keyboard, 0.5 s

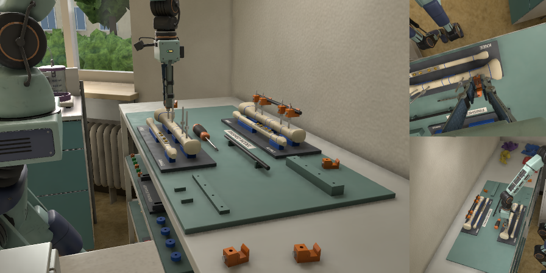R -114 231 1144, 1 100 0, -31 0 95, 17. Base. Camera 357, 0 29 96, 100 0 0

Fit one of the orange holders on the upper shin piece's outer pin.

> f2 z12
